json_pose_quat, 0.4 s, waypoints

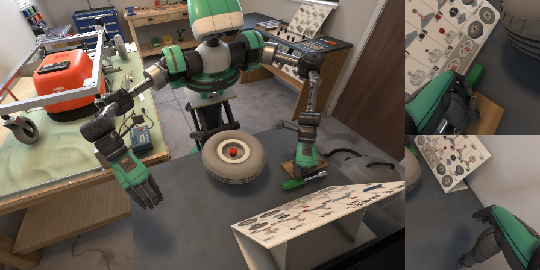R 583 -436 194, 0 0 -100, 89 46 0, 95, tips 15 -8 124, 21 102 126, 4 102 125, -12 103 122, -27 100 104. L 622 120 20, 1 -1 -100, -85 53 -1, 2, tips 18 -33 107, 19 -57 108, 6 -44 65, -10 -41 58, -21 -41 52. Base. Camera 939 -349 690, -70 20 -69, 34 94 -7
{"right": {"position": [0.583, -0.436, 0.194], "rotation": [0.001, 0.519, 0.855, 0.001], "gripper": 0.095, "thumb": [0.015, -0.008, 0.124], "index": [0.021, 0.102, 0.126], "middle": [0.004, 0.102, 0.125], "ring": [-0.012, 0.103, 0.122], "little": [-0.027, 0.100, 0.104]}, "left": {"position": [0.622, 0.120, 0.020], "rotation": [0.003, -0.484, 0.875, -0.005], "gripper": 0.002, "thumb": [0.018, -0.033, 0.107], "index": [0.019, -0.057, 0.108], "middle": [0.006, -0.044, 0.065], "ring": [-0.010, -0.041, 0.058], "little": [-0.021, -0.041, 0.052]}, "base": [0.000, 0.000, 0.000]}

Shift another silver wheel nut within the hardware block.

{"right": {"position": [0.583, -0.435, 0.194], "gripper": 0.096, "thumb": [0.015, -0.009, 0.124], "index": [0.021, 0.102, 0.125], "little": [-0.028, 0.102, 0.104]}, "left": {"position": [0.622, 0.120, 0.016], "rotation": [0.003, -0.487, 0.873, -0.006], "gripper": 0.000, "thumb": [0.018, -0.037, 0.105], "index": [0.019, -0.053, 0.106]}}
